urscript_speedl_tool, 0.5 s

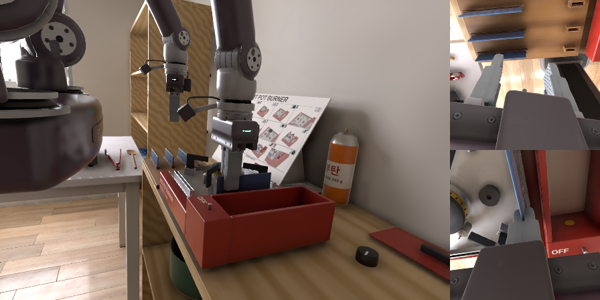R 22 168 474, 1 100 0, 41 0 -91, 2. L -149 84 800, 0 100 -1, 16 -1 -99, 55. Base. Camera 262, 2 22 98, 100 -7 0

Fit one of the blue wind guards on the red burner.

speedl(in_tool([0.004, -0.005, 0.000, 0.00, -0.01, 0.00]), a=5) # right
rq_move(254) # right
speedl(in_tool([0.000, 0.000, 0.000, 0.00, 0.00, 0.00]), a=5) # left
rq_move(105) # left
set_base([0.000, 0.000, 0.000])
